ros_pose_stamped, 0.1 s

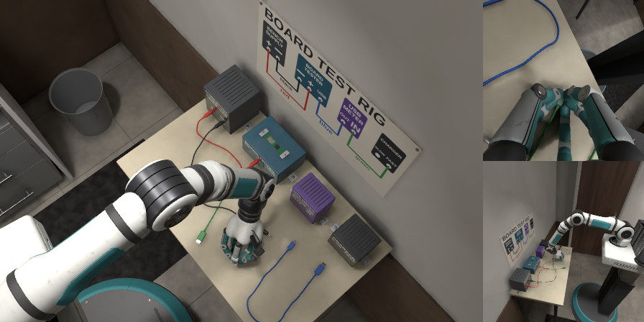R 515 -23 19, -47 -36 -81, -39 90 -18, 11, tips 0 -12 144, 10 -3 144, 5 9 144, -7 15 145, -15 -8 145. Base. Camera 385 -274 1369, 20 33 -92, 85 -53 -1
pose: {position: {x: 0.5153, y: -0.0235, z: 0.0190}, orientation: {x: 0.164, y: -0.936, z: 0.146, w: 0.274}}
gripper: {position: 0.0105}
thumb: {thumb_x: 0.0000, thumb_y: -0.0123, thumb_z: 0.1444}
index: {index_x: 0.0097, index_y: -0.0032, index_z: 0.1438}
middle: {middle_x: 0.0053, middle_y: 0.0090, middle_z: 0.1439}
ring: {ring_x: -0.0073, ring_y: 0.0154, ring_z: 0.1449}
little: {little_x: -0.0148, little_y: -0.0083, little_z: 0.1446}
base: {forward: 0.0000, left: 0.0000, turn_left: 0.000}

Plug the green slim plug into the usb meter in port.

pose: {position: {x: 0.5151, y: -0.0234, z: 0.0192}, orientation: {x: 0.164, y: -0.936, z: 0.146, w: 0.275}}
gripper: {position: 0.0071}
thumb: {thumb_x: 0.0000, thumb_y: -0.0123, thumb_z: 0.1449}
index: {index_x: 0.0093, index_y: -0.0027, index_z: 0.1443}
middle: {middle_x: 0.0058, middle_y: 0.0081, middle_z: 0.1444}
ring: {ring_x: -0.0083, ring_y: 0.0115, ring_z: 0.1444}
little: {little_x: -0.0134, little_y: -0.0043, little_z: 0.1441}
base: {forward: 0.0001, left: 0.0000, turn_left: 0.000}
